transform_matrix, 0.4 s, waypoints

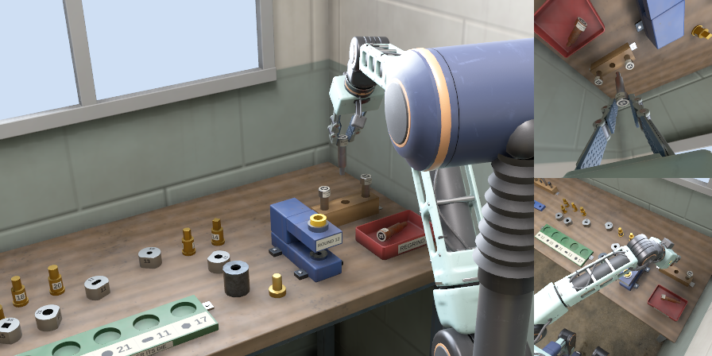R 685 -356 240, 53 -25 -81, 40 91 -1, 27. Base. Camera -434 692 862, 73 -54 -43, -61 -79 -4
matrix: -0.747 0.404 0.528 0.685 0.322 0.915 -0.245 -0.356 -0.582 -0.013 -0.813 0.240; gripper: 0.027
base: 0.000 0.000 0.000

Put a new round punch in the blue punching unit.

matrix: -0.750 0.397 0.529 0.603 0.316 0.918 -0.241 -0.231 -0.581 -0.014 -0.814 0.252; gripper: 0.009
